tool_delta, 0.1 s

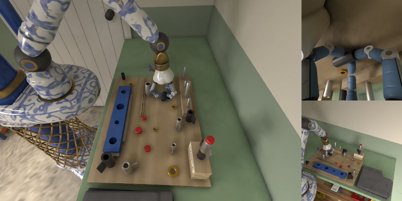R 49 534 484, 12 98 -14, 97 -9 21, 21, tips 0 -24 133, 13 7 133, -15 9 133. Base. Camera 1402, -3 76 65, 100 4 0

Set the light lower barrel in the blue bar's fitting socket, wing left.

R500499502500500500483t500511495i489494492m511493493 B500500500
